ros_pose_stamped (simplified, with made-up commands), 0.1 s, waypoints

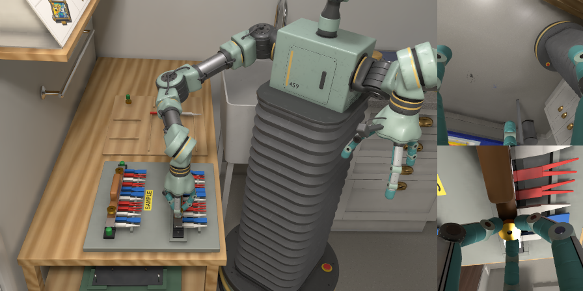R 567 -145 868, 0 0 -100, -3 100 0, 20, tips 0 -18 145, 17 5 145, -14 12 145. L 511 368 1260, 0 0 -100, 0 -100 0, 142, tips 0 82 147, 71 -41 147, -71 -41 147. Base. Camera 1352 494 1818, -69 -45 -57, -59 81 7
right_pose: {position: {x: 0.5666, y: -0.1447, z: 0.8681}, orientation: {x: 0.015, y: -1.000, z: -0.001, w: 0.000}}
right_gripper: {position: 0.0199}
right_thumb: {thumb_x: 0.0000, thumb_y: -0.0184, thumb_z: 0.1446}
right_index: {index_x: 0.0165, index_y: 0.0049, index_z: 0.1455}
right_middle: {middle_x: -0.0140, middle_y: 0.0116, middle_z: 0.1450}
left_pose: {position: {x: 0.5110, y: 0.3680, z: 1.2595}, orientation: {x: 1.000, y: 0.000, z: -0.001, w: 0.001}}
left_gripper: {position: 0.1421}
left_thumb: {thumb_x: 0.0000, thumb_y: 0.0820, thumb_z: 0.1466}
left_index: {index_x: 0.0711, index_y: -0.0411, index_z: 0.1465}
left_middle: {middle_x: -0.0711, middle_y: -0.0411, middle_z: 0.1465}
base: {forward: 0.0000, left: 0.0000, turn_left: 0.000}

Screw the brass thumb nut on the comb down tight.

right_pose: {position: {x: 0.5670, y: -0.1447, z: 0.8680}, orientation: {x: -0.150, y: -0.989, z: -0.001, w: -0.001}}
right_gripper: {position: 0.0059}
right_thumb: {thumb_x: 0.0000, thumb_y: -0.0044, thumb_z: 0.1376}
right_index: {index_x: -0.0123, index_y: 0.0004, index_z: 0.1294}
right_middle: {middle_x: 0.0039, middle_y: -0.0074, middle_z: 0.1311}
left_pose: {position: {x: 0.5116, y: 0.3676, z: 1.2594}, orientation: {x: 1.000, y: 0.000, z: -0.001, w: 0.001}}
base: {forward: -0.0001, left: -0.0003, turn_left: 0.000}
